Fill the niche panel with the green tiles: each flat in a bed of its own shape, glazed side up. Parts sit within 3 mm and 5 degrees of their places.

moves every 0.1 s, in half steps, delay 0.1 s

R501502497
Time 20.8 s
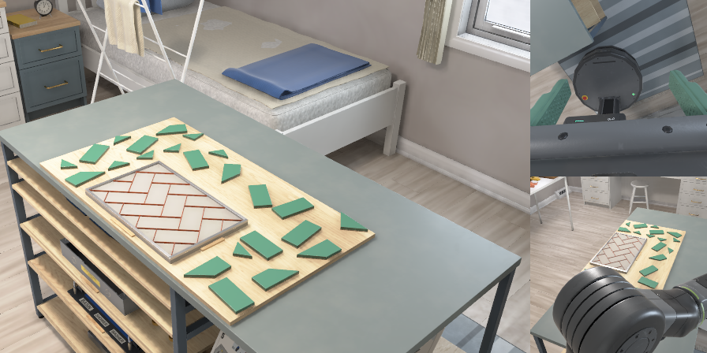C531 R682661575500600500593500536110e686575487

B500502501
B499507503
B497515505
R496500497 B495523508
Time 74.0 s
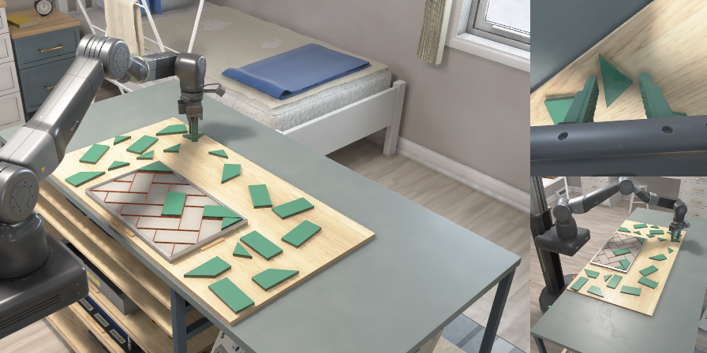C531 R451735699500600500522500402045e405642626

hold
hold
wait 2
R501482497
R500464496
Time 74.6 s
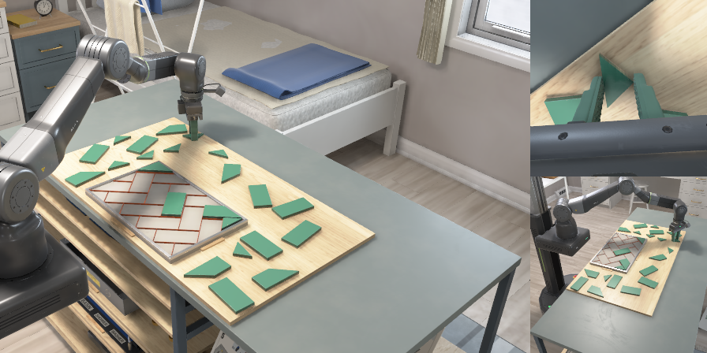C531 R451735699500600500522500402033e405642626

R495454487500494500500
R486458476500486500500
R475468457500472500500
R464478438500458500500
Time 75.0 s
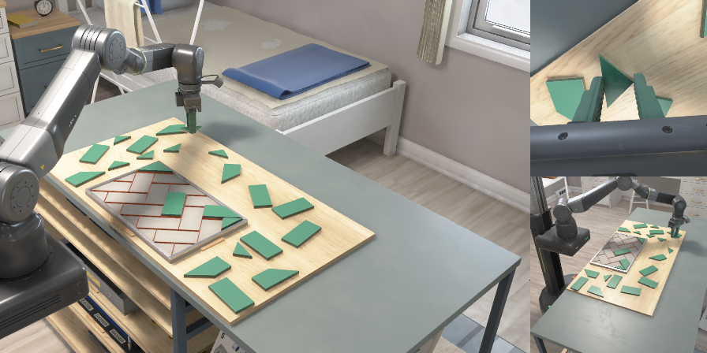C531 R448726694500600500532500405033e403631622

R452488417500444500500
R441494402500434500500
R435496392498428501500
R433498388498426501500
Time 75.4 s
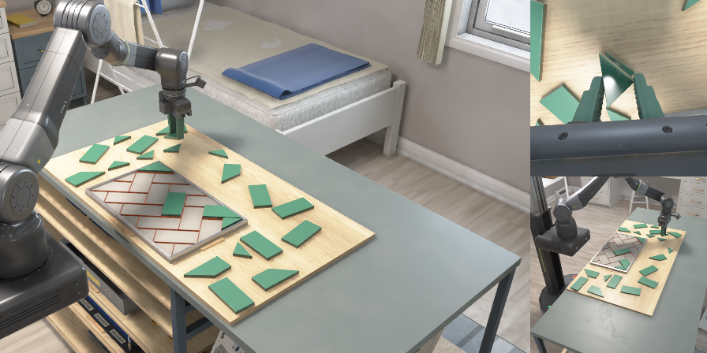C531 R437725675500600501571500430033e396612611

R433498388498426501500
R435498387500424500500
R435498387500424500500
R433498388498424501500
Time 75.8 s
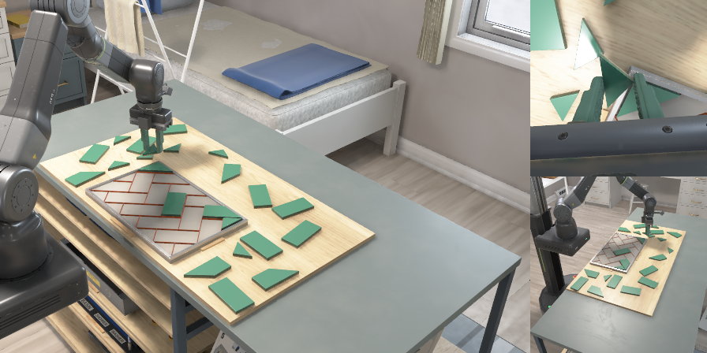C531 R424725655500600501596500472033e391601601

R433498388497424499500
R434500390500426500500
R437500391500428500500
R439502394498430501500
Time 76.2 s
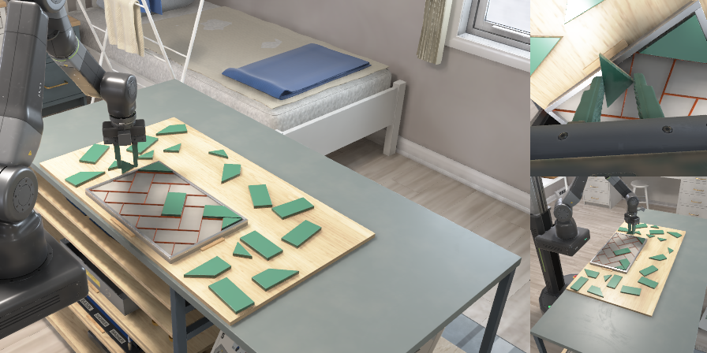C531 R410725631500600501596500526033e383590589

R448506410498438501500
R456508428500450500500
R472508451500468500500
R483508471500480500500
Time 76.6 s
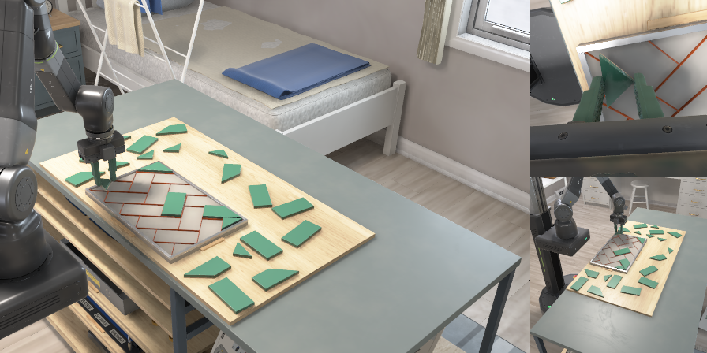C531 R399726613500600500576500565033e377584580

R492504486
hold
hold
hold
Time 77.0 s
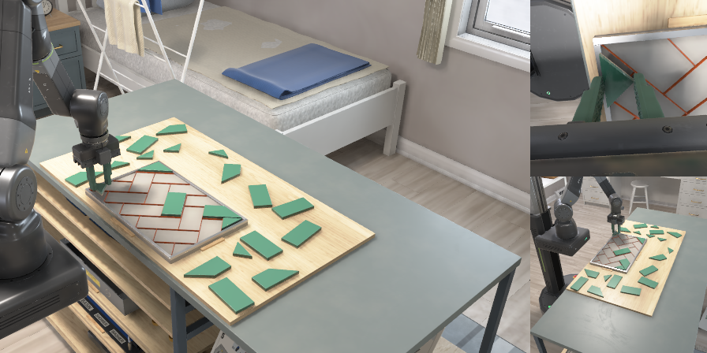C531 R398727611500600500573500568033e376584580

R502500499
hold
R503502501
hold
hold
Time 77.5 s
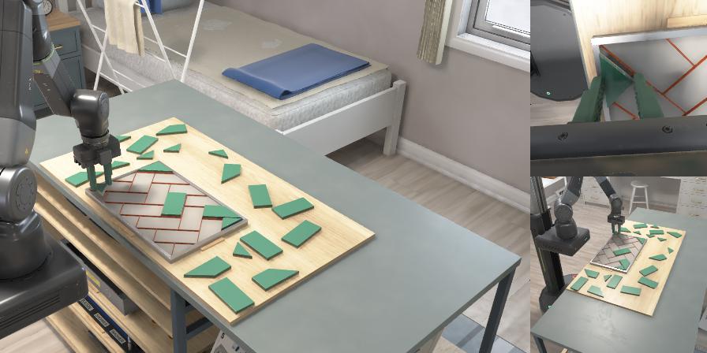C531 R399727612500600500574500568033e377584581

hold
R501510497
R499522498
R499522498
R499514498
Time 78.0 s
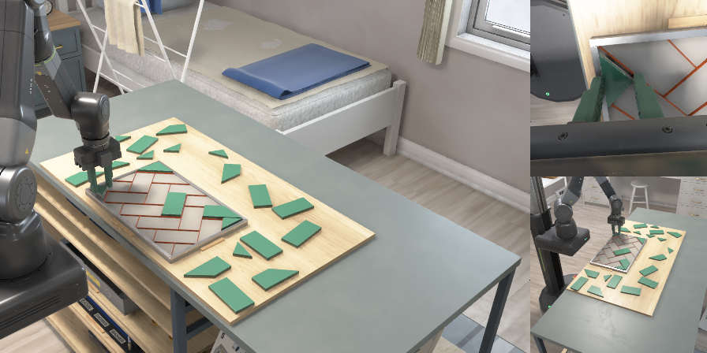C531 R399730612500600500574500568033e377586583

R501506497
R501502497498500501510
R501500497498500501506
R500500500500500500500
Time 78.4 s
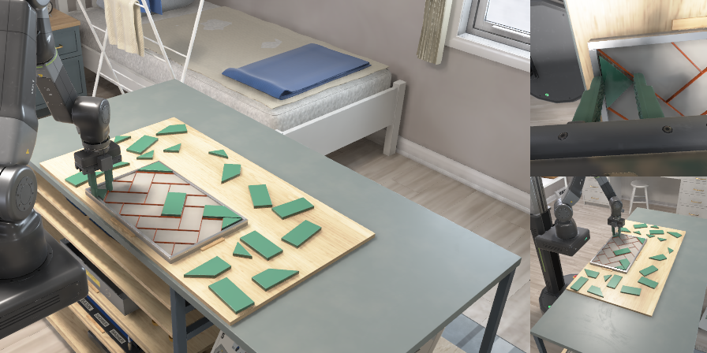C531 R399732611500600499574501568033e378587586

hold
hold
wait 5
R498498497
hold
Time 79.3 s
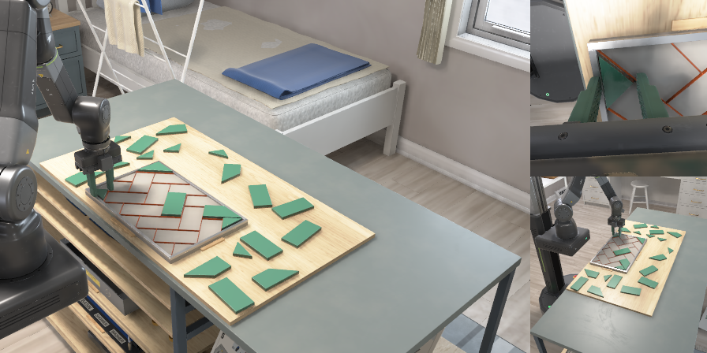C531 R399732612500600500574500568039e377587586

hold
hold
R502486499
R500474500500500500507
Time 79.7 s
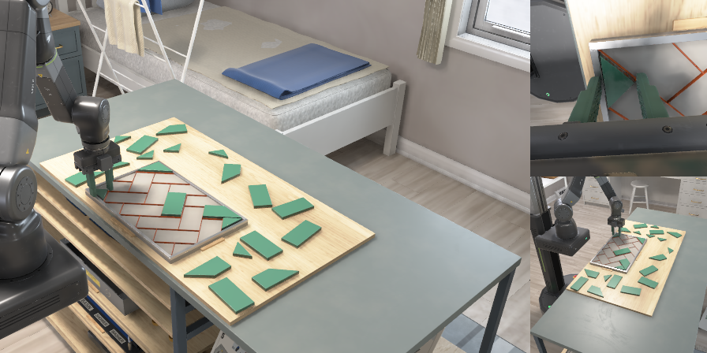C531 R398731611500600500574500568039e377586584

R499466510500506500500
R498468524500514500500
R497476550500524500500
R496486576500536500500
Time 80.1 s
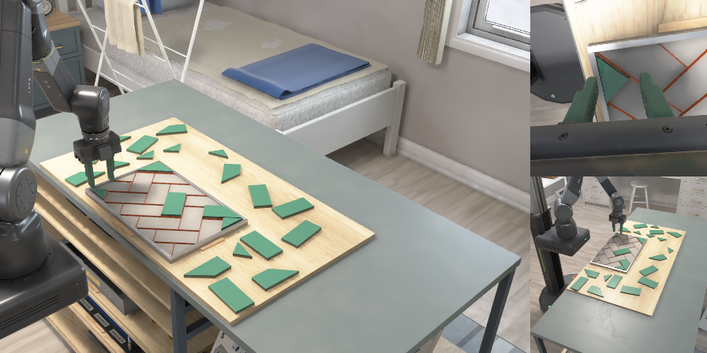C531 R398725615500600500578500562046e376584580

R493494603500550500500
R492498622500560500500
R493500631500566500500
R492500634502568499500
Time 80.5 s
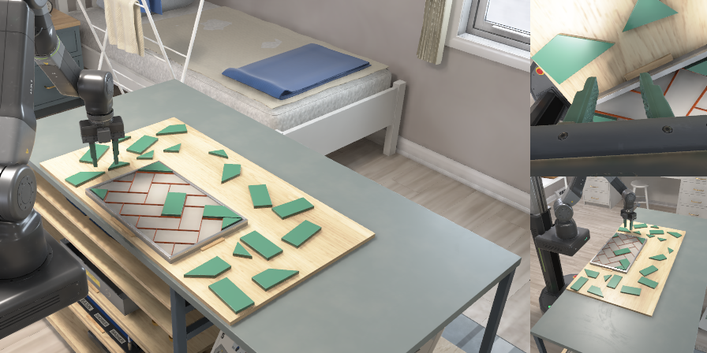C531 R397724639500600499596500529046e375589588

R492498634502566499500
R491498632503566501500
R493502631503566501500
R492504627503564501500
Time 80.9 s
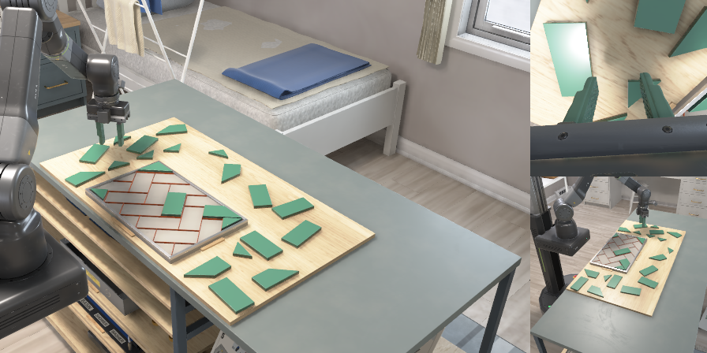C531 R395724667500600499598500479046e374599603

R493508608500556500500
R494512586500544500500
R497514559503530501500
R498512536503518501500
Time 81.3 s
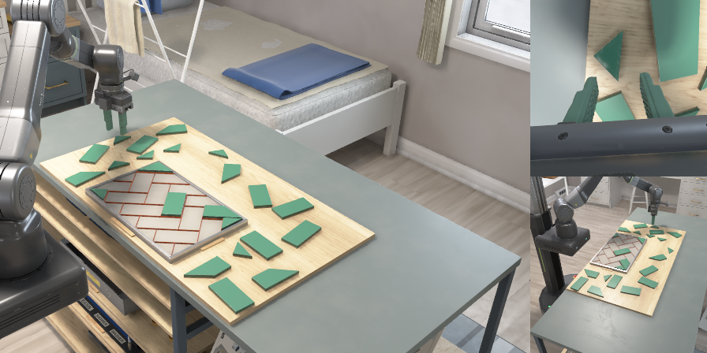C531 R394727690500600499583499445046e373613616

R499504514502508499500
R499500503
hold
hold
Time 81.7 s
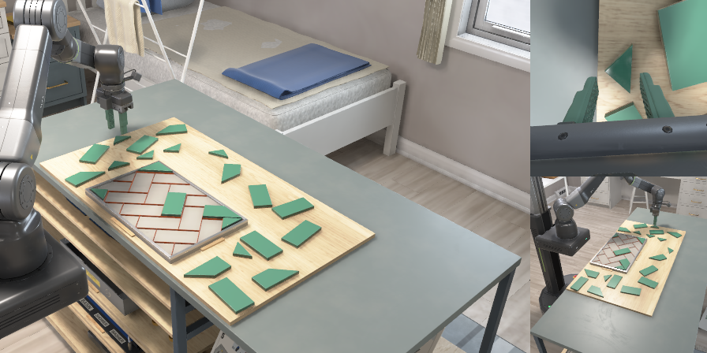C531 R393728693500600500580500440046e373617619

hold
R502514499501510502500
R503530501501518502500
R503532501500514500500
R500522500
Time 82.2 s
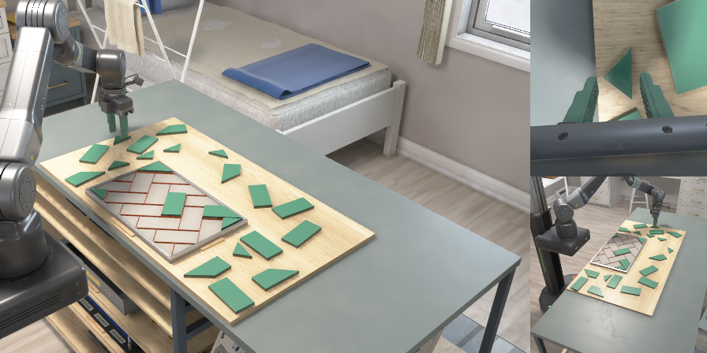C531 R394733693500600500575500434046e373620621

R498512497500502500500
R498506497
hold
hold
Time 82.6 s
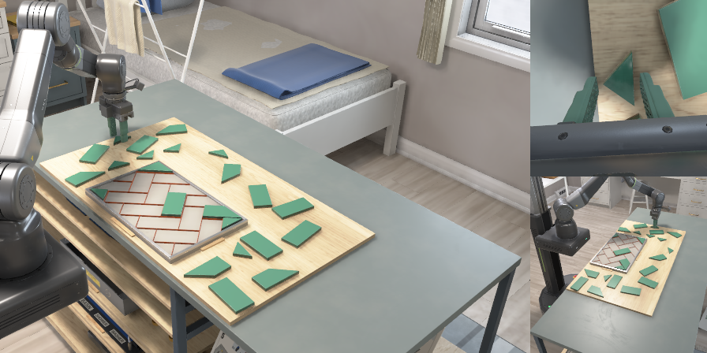C531 R394735693500600500574500433046e373621622

R501498497500500500482
hold
hold
hold
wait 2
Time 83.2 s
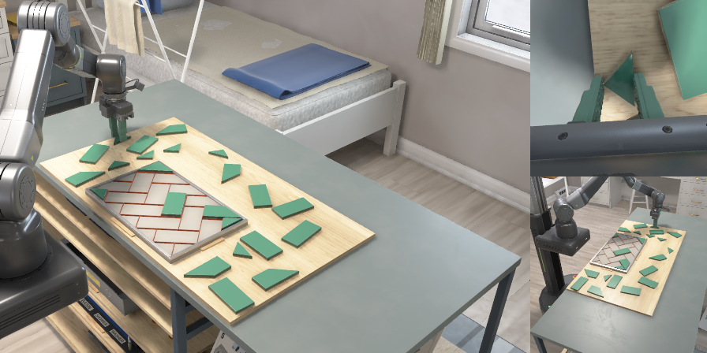C531 R394735693500600499574500433033e373621622

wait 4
R501496497
hold
hold
hold
R499480498
R500464496
R503454485502506499500
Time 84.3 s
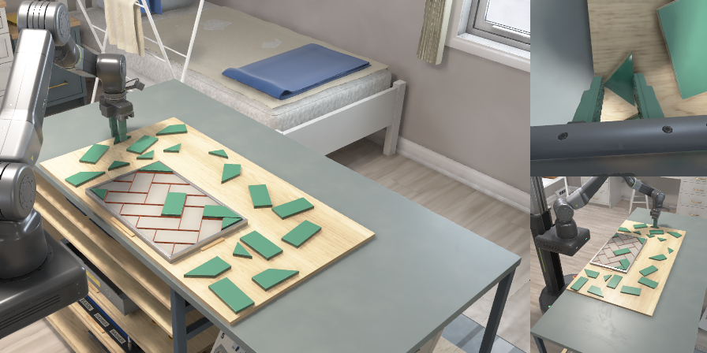C531 R394734693500600499574500433033e373620621

R507458468500512500500
R515466443500524500500
R524480417500536500500
R530488392500546500500
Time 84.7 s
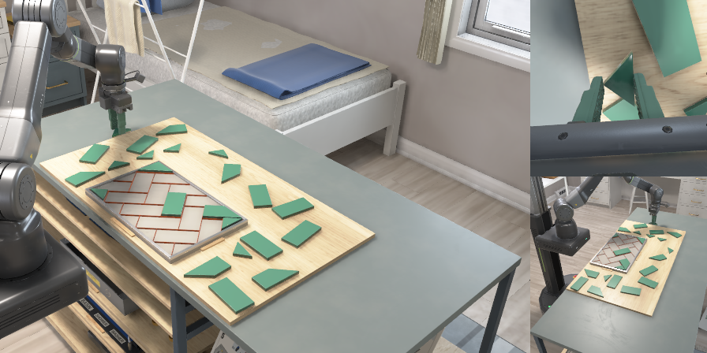C531 R396725685500600500565500424033e375609612

R532494375500552500500
R534498367500556500500
R536498366498558501500
R537498368497558499500
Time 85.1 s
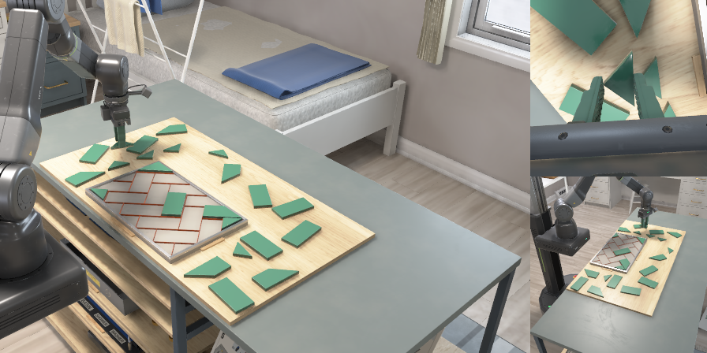C531 R403724659500600501531501405033e379596599

R537498368499556498500
R536498366499556498500
R536498366500556500500
R536498366498558501500
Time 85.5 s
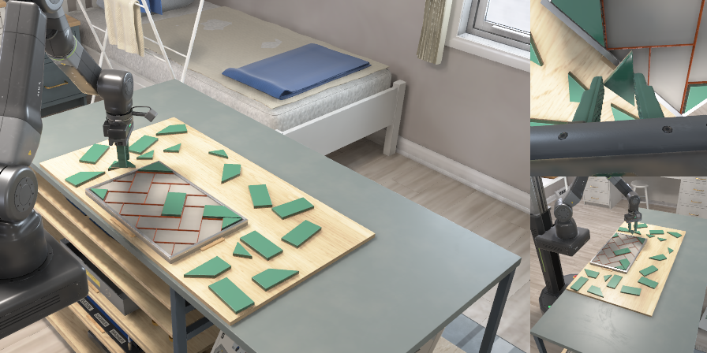C531 R410724634500600500494500400033e382590589

R536498366498558501500
R535500369499556498500
R535502372499554498500
R531506385499548498500
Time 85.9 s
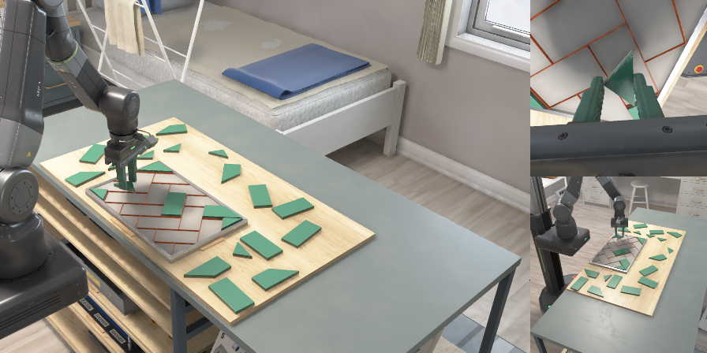C531 R418724606500600500453500412033e387584576

R526510404497542499500
R518510434497528499500
R512508461500516500500
R506504483500508500500
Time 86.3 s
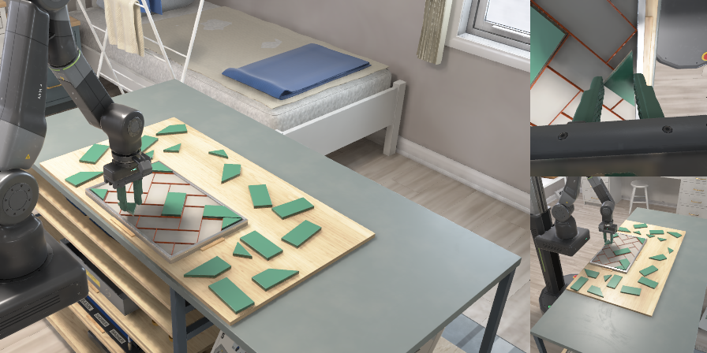C531 R423726585500600500428500430033e393582569

hold
hold
hold
hold
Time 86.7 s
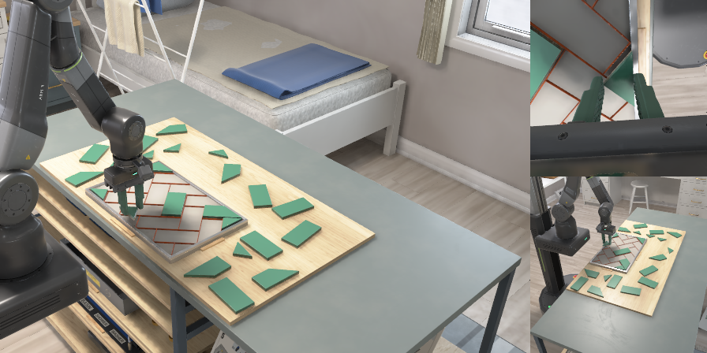C531 R424727584500600500426500432033e394582569

hold
R500500500
hold
R498500501
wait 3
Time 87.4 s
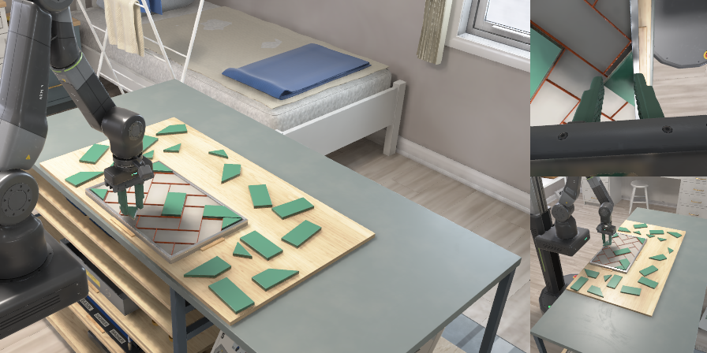C531 R424727584500600500426500432033e394582569

R499514498
R499526498
R500524500
R500514500
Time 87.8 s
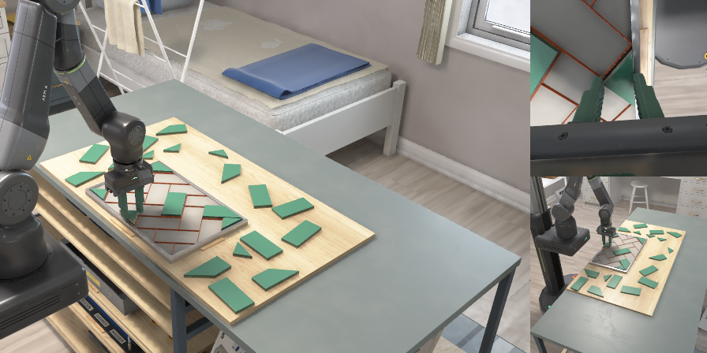C531 R424731584500600500426499432033e396585573

R500506500
R499502498500500500510
R499500498500500500506
hold
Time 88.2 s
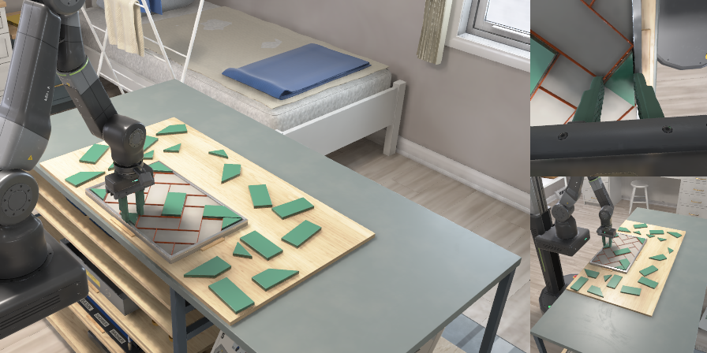C531 R424732584500600500426500432043e397585574

hold
hold
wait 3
R499486498
R500474500500500500523
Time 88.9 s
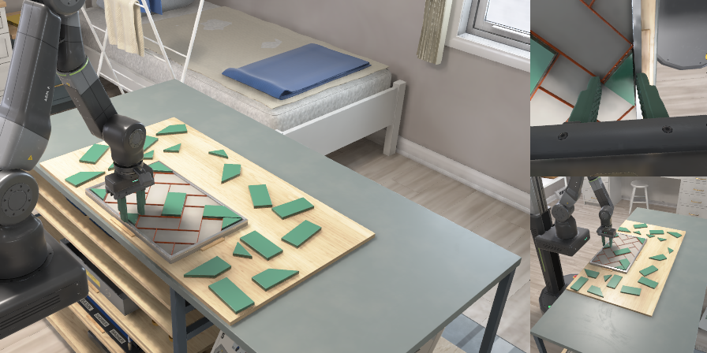C531 R424731584500600500426499432039e396585573

R500468512502496499500
R503470529500492500500
R505476557500486500500
R506484582500480500500
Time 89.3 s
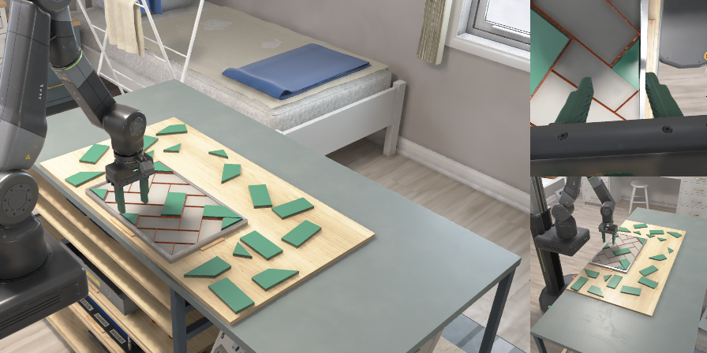C531 R424725591500600500430500428062e392582570

R507494609500472500500
R510498626500468500500
R510500633500468500500
R511500635500468500500
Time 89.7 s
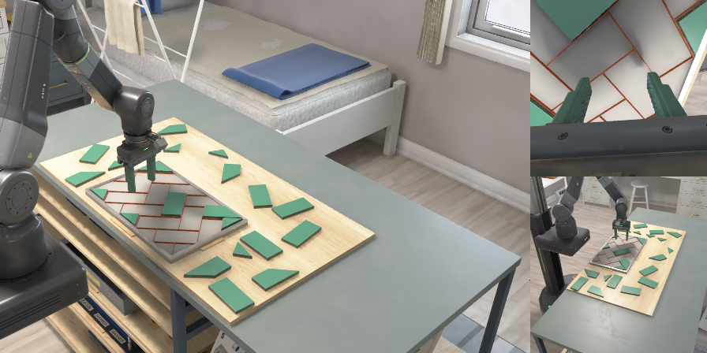C531 R426724616500600499448499415062e392587581

R511500635503466501500
R510498633503466501500
R510498633502466499500
R511498635502466499500
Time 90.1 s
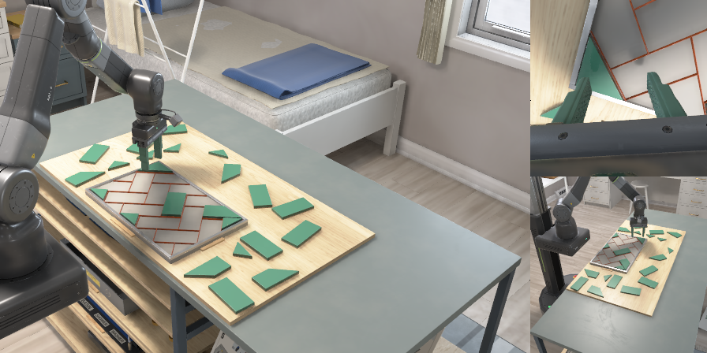C531 R428724642500600500468500405062e392594592

R511498632501466502500
R511498632501466502500
R511500632502468499500
R510500633502468499500
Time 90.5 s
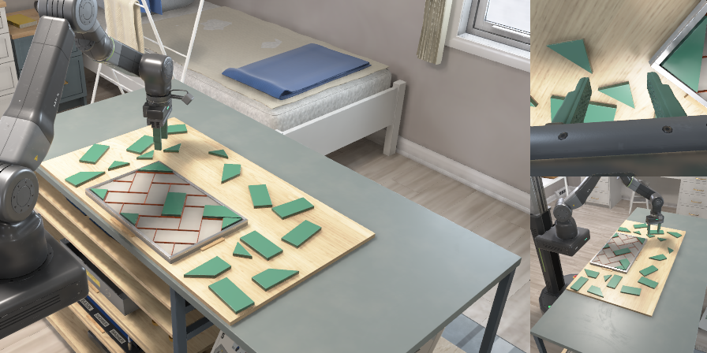C531 R431724670500600499492499400062e393606606

R510500633502466499500
R512502629503466501500
R510508614503472501500
R508512594502478499500
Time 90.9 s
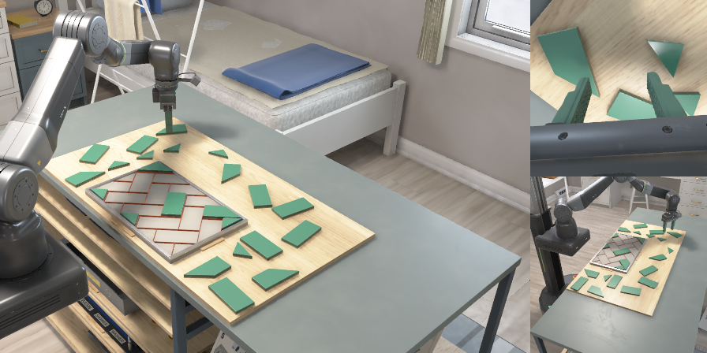C531 R433725701500600499519499402062e394632625

R505512564502484499500
R503510537503490501500
R503504517503494501500
hold
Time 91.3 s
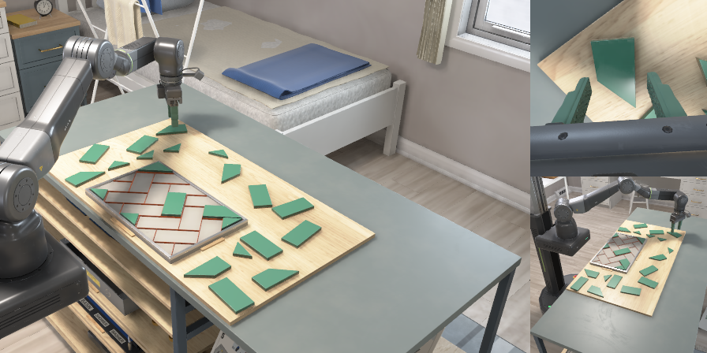C531 R434728711500600500527500404062e395646631

hold
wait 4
R500496496
hold
hold
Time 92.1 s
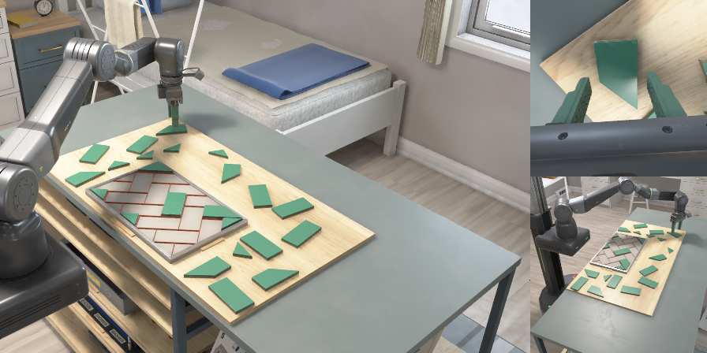C531 R434728711500600500528500404062e395645630

R501498497
R501500497
R502514499500502500500
R500528500500504500500
R500532500
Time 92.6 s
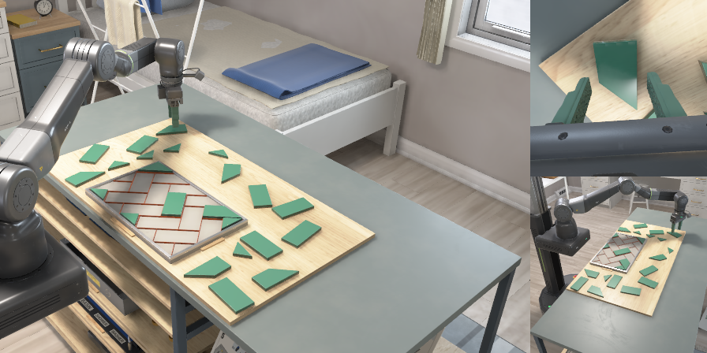C531 R434730712500600500527500404062e395648631

R499522498
R500512496
R500506496
hold
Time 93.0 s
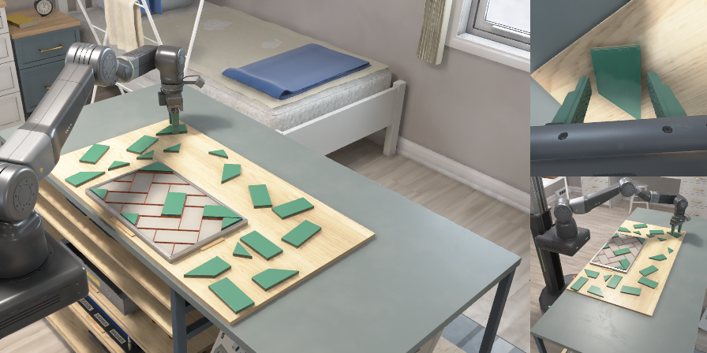C531 R434734712500600500526500403062e395649632

hold
R499498498500502500483
hold
hold
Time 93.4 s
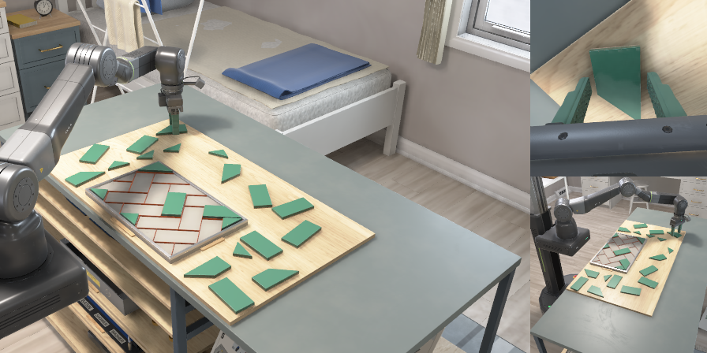C531 R434735712500600500525500403062e395650632

hold
hold
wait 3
R501480497
R500464496
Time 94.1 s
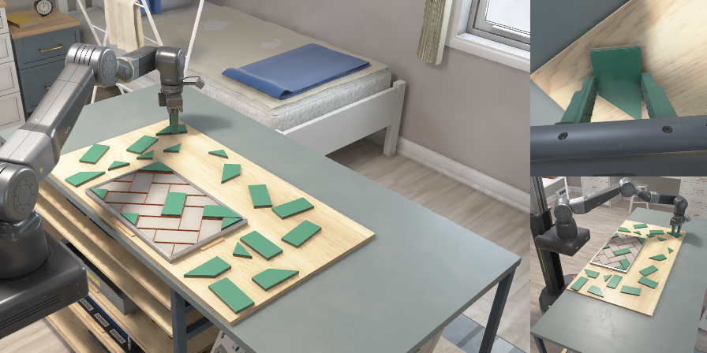C531 R434734712500600500525500403049e395649632

R496454486502500499500
R491458473500502500500
R484464449500504500500
R478478425500506500500
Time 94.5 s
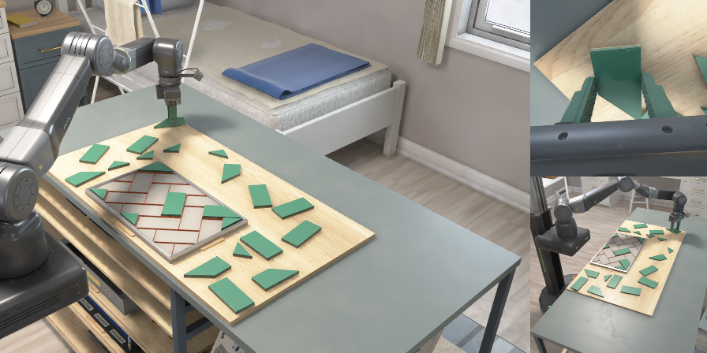C531 R433726706500600500524500403049e394637627

R468486401500510500500
R462494381500512500500
R458496372500512500500
R458498367498512501500
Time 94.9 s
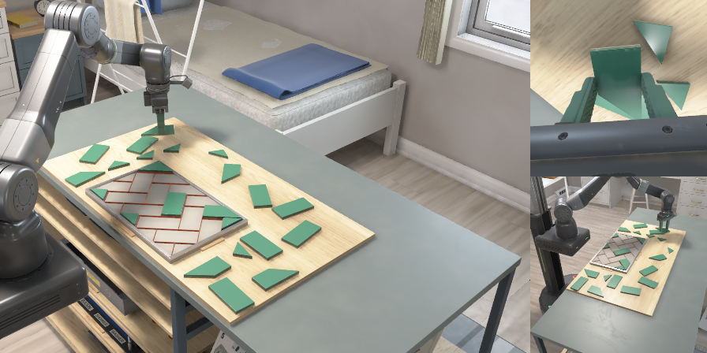C531 R426725687500600501517501401049e391619618

R458498367498512501500
R458498367498512501500
R458498367498512501500
R458498367498512501500
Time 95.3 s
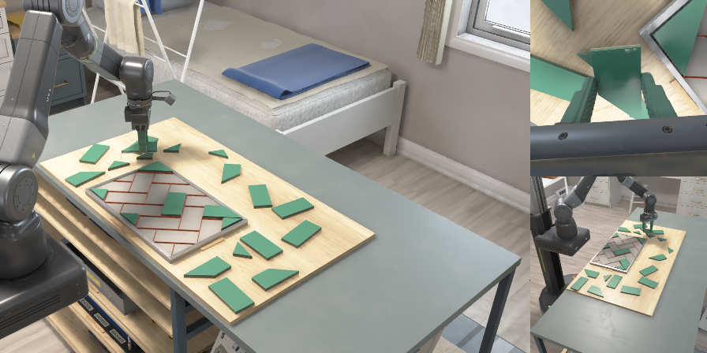C531 R416725655500600501507501400049e385598600

R460500371497512499500
R461502377497510499500
R466506393500510500500
R472508412500508500500
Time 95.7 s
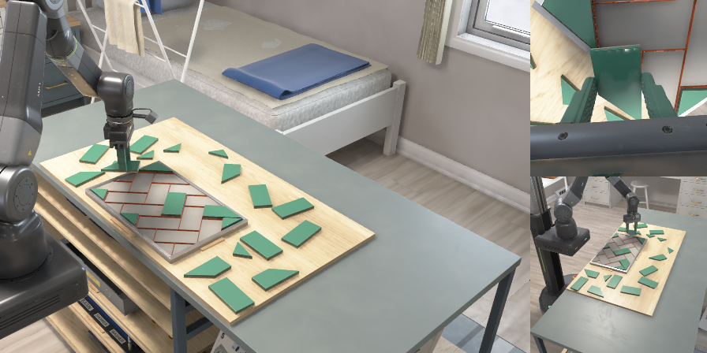C531 R408725630500600500499500400049e381589588

R481508439498506501500
R489506465
R495504484
R499500494
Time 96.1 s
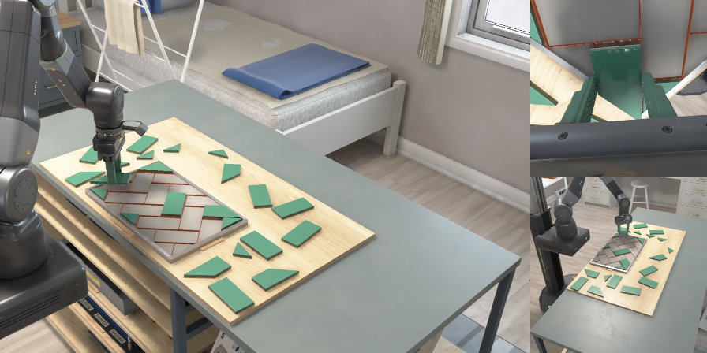C531 R405727621500600500496500400049e380587585

hold
hold
R499512498
R499524498
R499524498
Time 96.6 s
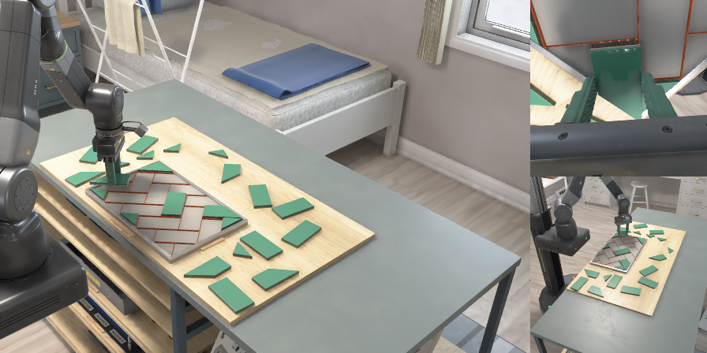C531 R405729621500600500496500400049e381588587

R501514497
R501506497
R501502497502500499510
R499500498500500500506
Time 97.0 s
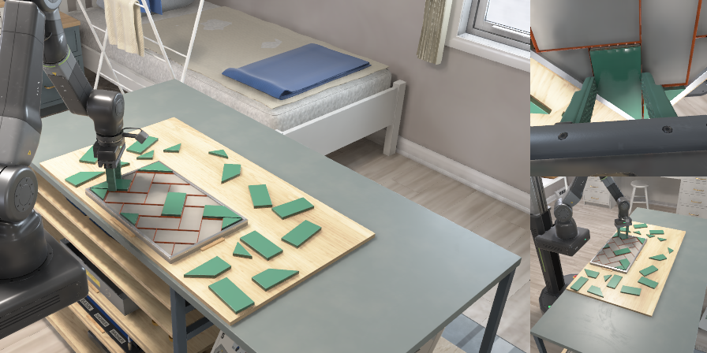C531 R405732621500600500496500400049e381590589

R499498498500500500500
hold
hold
hold
